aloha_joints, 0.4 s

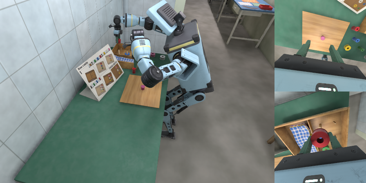R joints 130 15 -104 33 106 -93 17, 696 -245 170, 0 2 -100, -1 -100 -2, 54. L joints 140 62 -77 122 115 -111 66, 382 285 283, 0 1 -100, 1 -100 -1, 65. Torso joints 372. Base. Camera 182 1233 912, 14 -72 -68, -97 -22 3
[2.438, 1.079, -1.342, 2.125, 2.011, -1.930, 1.156, 0.59, 2.272, 0.260, -1.815, 0.571, 1.847, -1.616, 0.303, 0.49, 0.372, 0.000, 0.000, 0.000]

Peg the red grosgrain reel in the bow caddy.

[2.438, 1.079, -1.342, 2.125, 2.011, -1.930, 1.155, 0.59, 2.251, 0.278, -1.811, 0.612, 1.835, -1.589, 0.325, 0.44, 0.372, 0.000, 0.000, 0.000]
